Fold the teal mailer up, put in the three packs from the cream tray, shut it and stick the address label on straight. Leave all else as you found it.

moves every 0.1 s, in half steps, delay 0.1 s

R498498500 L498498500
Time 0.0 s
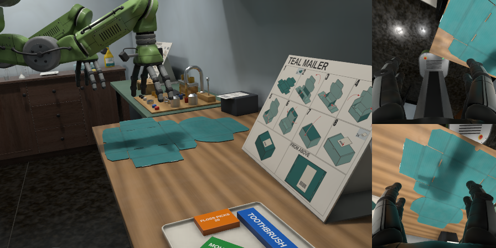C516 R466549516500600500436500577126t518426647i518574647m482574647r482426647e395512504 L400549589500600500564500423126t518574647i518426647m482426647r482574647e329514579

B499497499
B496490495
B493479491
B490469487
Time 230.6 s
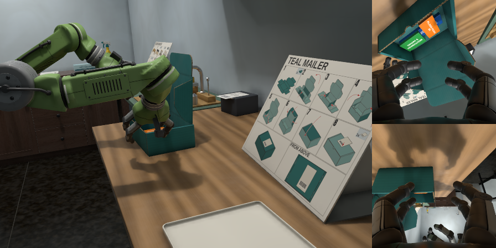C516 R463571491475571566407500464077t519453647i518547647m482546647r482452647e403523433 L456544528568570522510461592046t519531631i518469631m482469631r482531631e342529515

L535438486532544530500
L539438486530546528500
L539438484528546526500
L541436486526548527500
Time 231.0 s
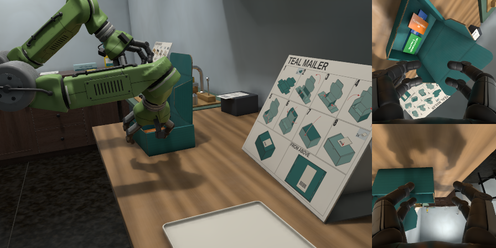C516 R463571491474571566407499464078t519453647i518547647m482547647r482453647e404523433 L464529524557580519552447567046t519531631i518469631m482469631r482531631e363515514

R496500500 L550438491526546527500
R498512500 L570444504523538521500
R498526500 L589452517517528515500
R498528502 L598464530508514508500
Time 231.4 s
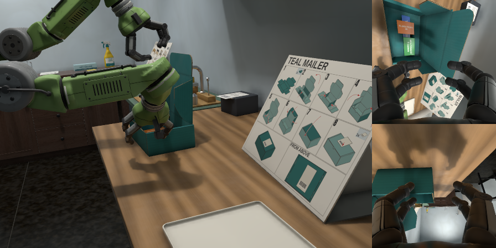C516 R463573491474571566407500464078t519453647i518547647m482547647r482453647e404524433 L478517523547586518578449536046t519531631i518469631m482469631r482531631e383498514

R496528500 L600476538
R492528498 L603494542
Rr500497501 L597508540
Rr500497502 L562510528
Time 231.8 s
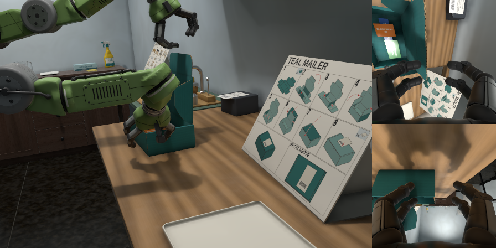C516 R463574492476569568407504464078t519453647i518547647m482547647r482455645e403525433 L499513531545588518582452531046t519531631i518469631m482469631r482531631e400480518

Rr500497502 L523506511
Rr500495503
hold
Rr500494502
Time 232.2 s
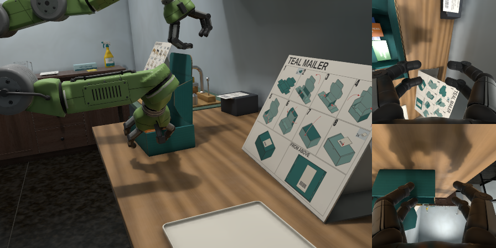C516 R464574492477569568407505464078t519453647i518547647m482547647r482455646e403525432 L504514533546587518581450532046t519531631i518469631m482469631r482531631e401479518

L502502502500500500500
Rr500494502 L504510502i500502499m500502499r500498499
L504522502t500497499i500507498m500507498r500493498
L502526502t499500500i500502499m500502499r500498499
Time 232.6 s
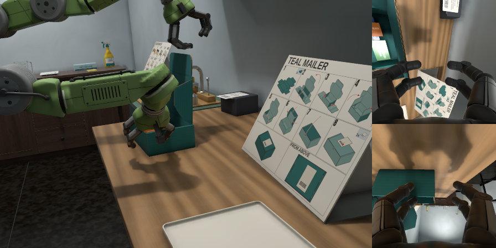C516 R464574491477569568407505464078t519453647i518547647m482547647r482455646e403525432 L505514533546587518581450532045t519531631i518470630m482469631r482531631e401479518

Rr500492502 L496518500t500499500i500499501m500499501r500501501
Rr500492501 L490510497m500497501r500503501
Rr500491501 L488510495502500498500
L486512495502500494500
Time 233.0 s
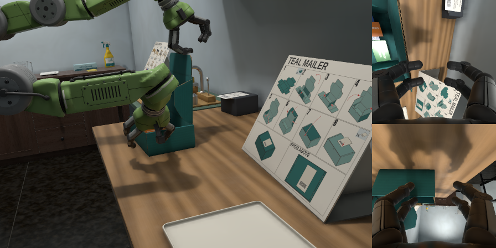C516 R464574491477569569407505464078t519453647i518547647m482547647r482455647e403525432 L504518533546587518581450532042t519530631i518472630m482472630r482529630e400482518

Rr500491501 L482518493502500494500m500498501
R494526500 L473522490504500492500m500497501
L465528486505500490500i500496502
L459532484505500490500m500494502
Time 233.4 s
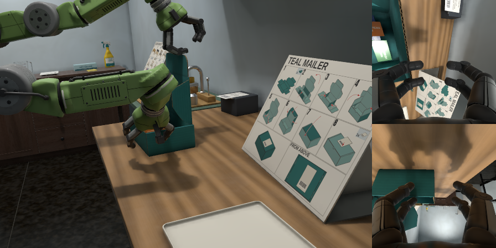C516 R463574491477569569407505463078t519453647i518547647m482547647r482454647e403525432 L498517530552583520577444530039t519530631i518474629m482474629r482530630e392494516

Rr500491501 L459538484505498490500i500493503
L467546486505498490500m500492503
Rr500493500 L475560491505500490500i500492504m500491504
L488562497504500492500i500491504m500490504
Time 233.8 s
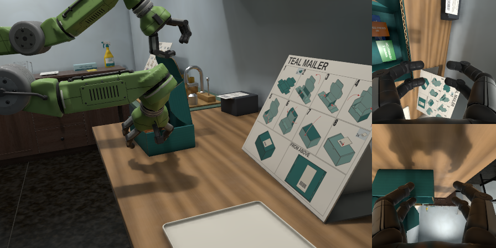C516 R463574491477569568407505463078t519453647i518547647m482547647r482452647e403525432 L489518527558578523573438529039t519530631i518475629m482475629r482530630e384502514

L502552502i500490504m500490504
Li500494502m500493502
Rr500493501 Lm500496501
Li500499501m500499501
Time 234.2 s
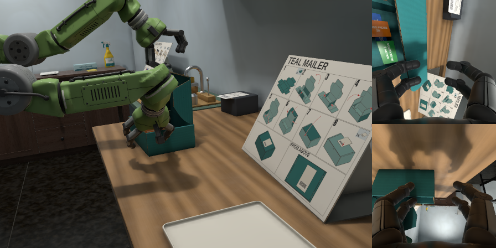C516 R463574491477569568407505463078t519453647i518547647m482547647r482454646e403525432 L487525526560576524571435528047t519530631i518466632m482466632r482530630e379509513

Li500501500m500501500
Rr500491502 L508516502498500506500t500502500i500500499m500500499r500502500
L514530505493502520500
L516538505488502533500i500500499m500500499
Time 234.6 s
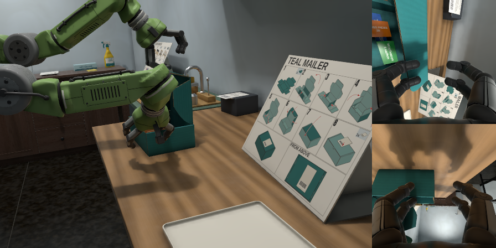C516 R463574491477569568407505463078t519453647i518547647m482547647r482453646e403525432 L487527526557579523573438529048t519531631i518467632m482467632r482530630e382506514

L516538505486500535500
L512536505486500535500i500501500
L506532504486500535500i500501500m500501500
Rr500490501 L502530502486500535500i500502500m500501500
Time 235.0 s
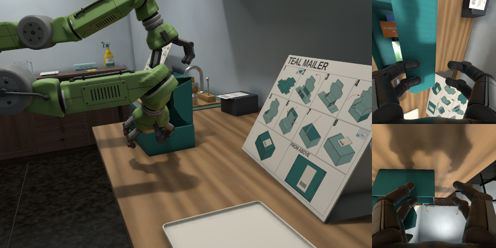C516 R463574491477569569407505463078t519453647i518547647m482547647r482454647e403525432 L489535527534593514587463534048t519532631i518467631m482467630r482531630e395491517

L502532502486500533500e555428515
Re506500506 L492530498490500527500m500501501e539462510
Rr500489500 L475528491495500512500i500500501e496520500
L463528486500500498500e457568492
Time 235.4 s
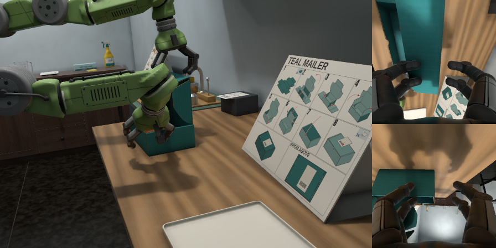C516 R464574491477569569407505463078t519453647i518547647m482547647r482455647e403525432 L487540526512599505592487536047t519532631i518469630m482469630r482531630e402483519

L453530483505500488500e433596486
Rr500488500 L457524484507500486500
L478514493503500490500
L496506500i500500501m500499501
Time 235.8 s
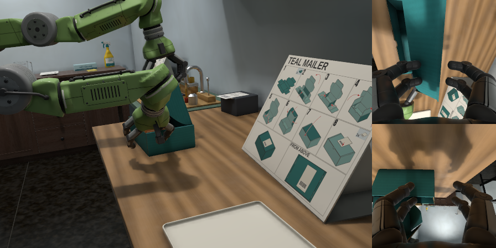C516 R463574491477569568407505463078t519453647i518547647m482547647r482453646e403525432 L478545522520598508591479536047t519532631i518469630m482469630r482531630e390499516

Rr500489501
Rr500489501 L504506502m500499501
hold
L502504502
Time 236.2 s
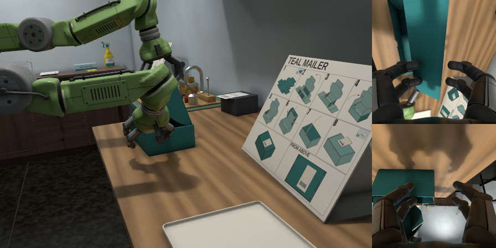C516 R463574491477569568407505463078t519453647i518547647m482547647r482454646e403525432 L478545522520598508591478536047t519532631i518469631m482469630r482531630e390499516

L496508500502500496500i500499501m500499501
L480522493505498488500
L465534488507498482500m500499501
Rr500487501 L461542486509498481500
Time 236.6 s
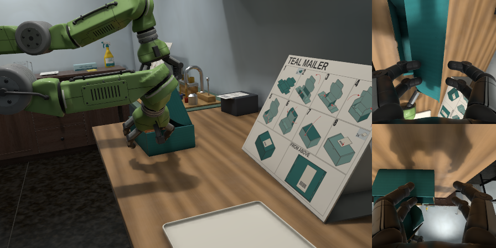C516 R463574491477569568407505463078t519453647i518547647m482547647r482454646e403525432 L476546521524597509590475536047t519532631i518469631m482469631r482531630e386503515

L465544486507498482500m500499501
Rr500487500 L469548488505498486500
L475552491505500490500i500501500m500501500r500498500
L482558493t500496499i500505498m500506498r500495498
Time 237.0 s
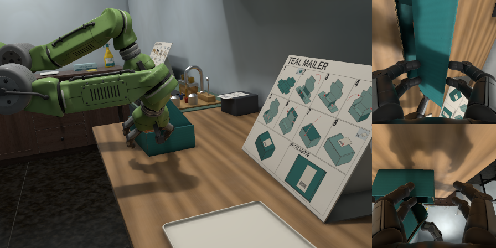C516 R463574491477569568407505463078t519453647i518547647m482547647r482453647e403525432 L468555518535592514585462536048t519532631i518468631m482467631r482532630e372517513

L486558495500500500500i500506498m500508497r500494498
L492548498496500506500t500496500m500507498r500495499
L498536500495500512500
L498528500493500518500r500499501
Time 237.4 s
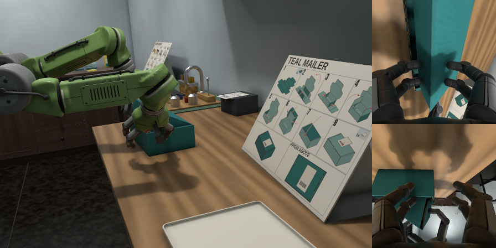C516 R463574491477569568407505463078t519453647i518547647m482547647r482452647e403525432 L464567517534593514586463535043t519529630i518470630m482470630r482527628e368522513

Rr500489500 L498522500491500523500t500500501i500502500m500503500r500501502
L498516500489500525500t500501501i500501500m500502500r500502502
R498520500 L498514500489498525500t500502501i500501500m500501499r500503502
R506500494493498510500 L498514500489500525500i500500499m500501499r500502501
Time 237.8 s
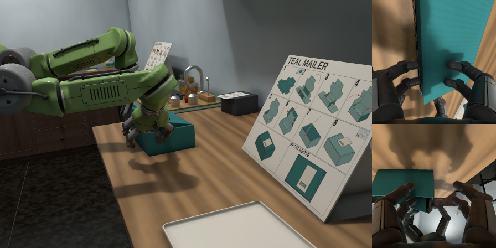C516 R463574491477569568407505463078t519453647i518547647m482547647r482452646e403525432 L462570516519598508590479537044t519530630i518470631m482469631r482528629e375516514

R517480483492496508500r500490500 L496512500489500525500r500502501
R540456464r500494500 L496510500489500525500
R551440447r500506500 L494506498489500523500t500498500i500502500m500502500r500499501
R555438439r500509500 L492504496489500523500t499500500i500501500m500501500r500501501
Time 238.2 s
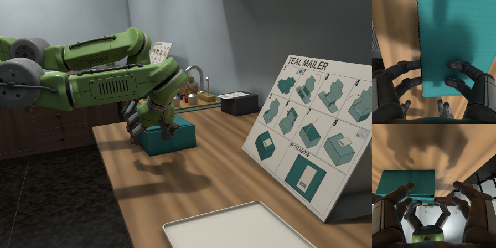C516 R468570487473570566408501461077t519453647i518547647m482547647r482443647e408521432 L462573516503600501592497538045t519531630i518470630m482470630r482529630e382511515

R547448445r500509500 L492504498491500521500i500499500m500499500
R524470471 Lt500501500i500499500m500499500
R506490494r500503500 L496496500r500501500
L496478500502500494500
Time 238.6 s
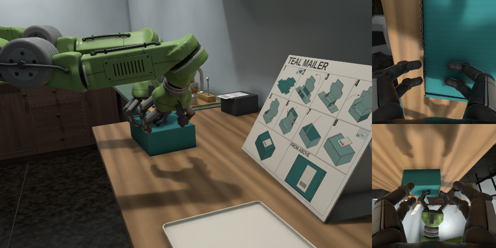C516 R478559476473570566408500462077t519453647i518547647m482547647r482451647e418512428 L461574515489599496592512538044t518530630i518470630m482470630r482529630e390504516

L496456500505500486500
L490438499509500479500i500499500m500499500r500501500
L484430495511500477500
L482428495511500477500
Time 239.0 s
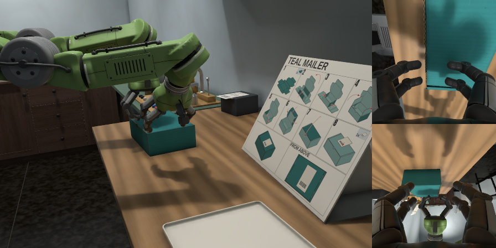C516 R478559476472570566408500461078t519453647i518547647m482547647r482453647e418511428 L460564515501600500592499538045t519531630i518469630m482470630r482530630e380507515

L484436495509500479500t500501500
L492464498
L498490500502500498500
L500500502500500500500
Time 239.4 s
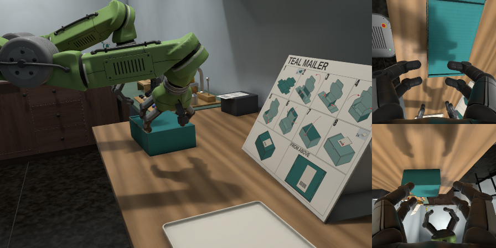C516 R478559476473570566408500461078t519453647i518547647m482547647r482453647e418511428 L458553514513599505591486538046t519531630i518469630m482469630r482531630e374508513

hold
L496498500
hold
R492498502
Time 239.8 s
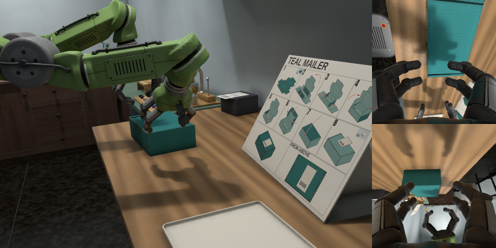C516 R478559476473570565408500461078t519453647i518547647m482547647r482453647e418512428 L458553514513599505591486538046t519531630i518469630m482469630r482531630e374508513

hold
hold
hold
hold
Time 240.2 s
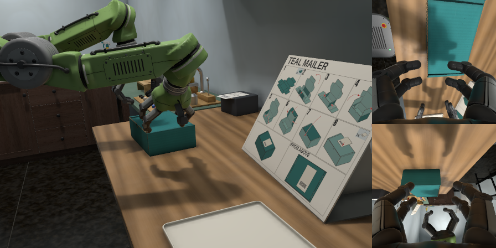C516 R478559477473570565408500462078t519453647i518547647m482547647r482453647e417512428 L458553514513599505591486538046t519531630i518469630m482469630r482531630e374508513

hold
Lt500502503i500497503m500497503r500503503
Lt500512511i500486512m500486512r500514512
Lt500528516i500471516m500471516r500530516
Lt500535513i500464512m500463512r500537512
